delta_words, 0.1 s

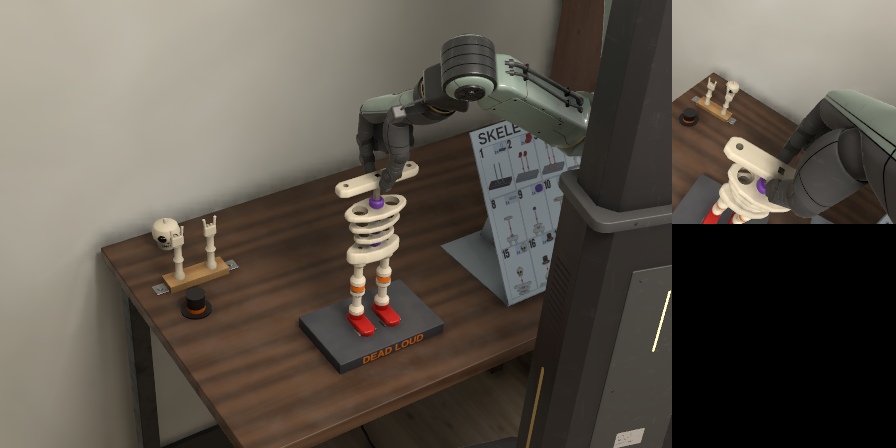R 95 913 1361, -9 100 -5, -52 -1 85, 9, tips 20 38 148, 20 79 150, 8 54 76, -14 52 68. Base. Camera 1216, 2 60 80, 100 -3 0

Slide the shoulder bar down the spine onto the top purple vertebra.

R down 4 tipaway 0 close 9t501506498i501494499m500500501r500499500 B500500500
